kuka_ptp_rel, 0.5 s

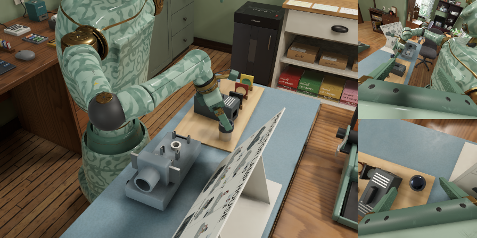R joints 98 49 -82 118 -136 89 17, 549 -161 108, 40 20 -89, 45 -89 0, 110. L joints 22 108 7 125 -17 68 -92, 368 194 356, -1 -95 -30, -100 0 3, 110. Torso joints 215. Base. Camera 724 -978 737, -30 73 -62, 93 36 -1

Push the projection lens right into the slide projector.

R: PTP_REL {A1 -4.00, A2 -1.38, A3 -1.11, A4 -2.12, A5 -3.00, A6 -3.74, A7 1.42}
R: GRIP(62.3)
